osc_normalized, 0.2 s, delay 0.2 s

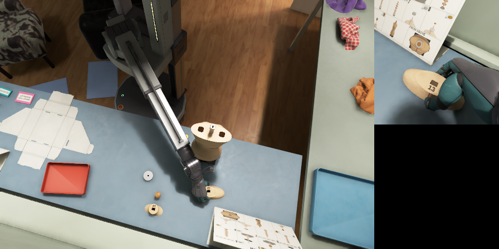R 473 791 761, -18 34 -92, 87 49 1, 63, tips 16 8 123, 20 86 123, 3 87 123, -12 86 120, -27 81 107. Base. Camera 635 755 2178, -29 -18 -94, -52 86 0

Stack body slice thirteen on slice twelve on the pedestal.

[0.015, -0.071, 0.226, -0.004, 0.003, -0.007, -0.03, 0.000, 0.000, 0.000, 0.000, 0.000, 0.000, 0.000, 0.000, 0.000, 0.003, -0.008, -0.001, 0.000, 0.011, 0.000, 0.000, 0.000, 0.000]
